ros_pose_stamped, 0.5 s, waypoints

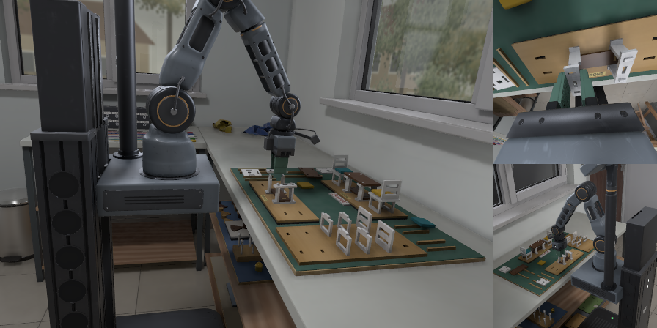R 377 41 100, -1 1 -100, 1 -100 -1, 20. Base. Camera 49 -905 372, 23 94 -26, 97 -22 6
pose: {position: {x: 0.3774, y: 0.0406, z: 0.0999}, orientation: {x: -1.000, y: -0.006, z: 0.006, w: 0.003}}
gripper: {position: 0.0197}
base: {forward: 0.0000, left: 0.0000, turn_left: 0.000}

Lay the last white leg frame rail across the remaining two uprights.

pose: {position: {x: 0.3767, y: 0.0369, z: 0.0961}, orientation: {x: -1.000, y: -0.005, z: 0.006, w: 0.001}}
gripper: {position: 0.0000}
base: {forward: 0.0001, left: 0.0000, turn_left: 0.000}
